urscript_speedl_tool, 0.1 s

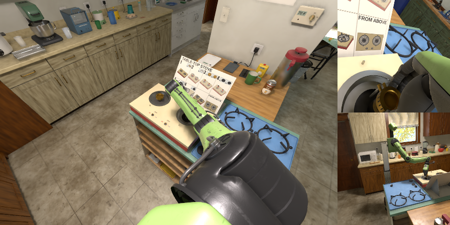R 126 655 561, -1 100 -1, 100 1 -1, 35, tips 16 21 124, 23 71 126, 6 70 125, -10 43 56. Base. Head -45 50. Camera 1632, 0 77 64, 100 0 0

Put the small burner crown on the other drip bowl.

speedl(in_tool([0.003, 0.002, 0.028, 0.00, 0.00, 0.00]), a=5)
rq_move(203)
set_thumb([0.000, 0.000, 0.000])
set_index([0.000, 0.000, 0.000])
set_middle([0.000, 0.000, 0.000])
set_ring([0.000, 0.000, 0.000])
set_base([0.000, 0.000, 0.00])
set_head([0.00, 0.00])
